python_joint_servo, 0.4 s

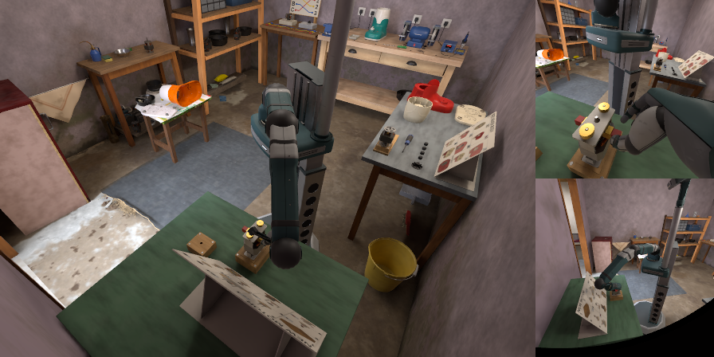R joints -66 72 49 107 -132, 291 438 156, 28 -47 -84, -87 -50 -1, 16, tips 15 25 124, 15 69 125, 7 43 74. Torso joints 758. Base. Camera 527 912 883, -32 -67 -67, -91 42 2
arm.servo_j([-1.156, 1.251, 0.855, 1.868, -2.308])
arm.gripper.move(0.016)
arm.move_thumb(0.015, 0.025, 0.124)
arm.move_index(0.015, 0.069, 0.125)
arm.move_middle(0.007, 0.043, 0.074)
torso.move(0.758)
base.move(0.000, 0.000, 0.000)

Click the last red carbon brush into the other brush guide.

arm.servo_j([-1.156, 1.127, 0.895, 1.953, -2.307])
arm.move_index(0.015, 0.068, 0.125)
